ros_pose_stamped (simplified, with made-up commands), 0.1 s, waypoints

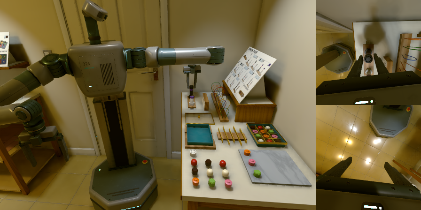R 465 -236 78, 0 0 -100, 0 100 0, 128. L -116 642 112, -1 0 -100, 18 98 0, 42. Base. Camera 1152 160 635, -88 14 -45, 18 98 -6
right_pose: {position: {x: 0.4652, y: -0.2361, z: 0.0783}, orientation: {x: 0.000, y: -1.000, z: -0.001, w: 0.001}}
right_gripper: {position: 0.1280}
left_pose: {position: {x: -0.1163, y: 0.6418, z: 0.1122}, orientation: {x: -0.091, y: -0.996, z: -0.001, w: 0.004}}
left_gripper: {position: 0.0423}
base: {forward: 0.0000, left: 0.0000, turn_left: 0.000}

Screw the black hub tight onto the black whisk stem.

right_pose: {position: {x: 0.4651, y: -0.2370, z: 0.0780}, orientation: {x: 0.000, y: -1.000, z: -0.002, w: 0.000}}
left_pose: {position: {x: -0.1155, y: 0.6421, z: 0.1119}, orientation: {x: -0.092, y: -0.996, z: 0.000, w: 0.004}}
base: {forward: -0.0004, left: -0.0005, turn_left: 0.000}
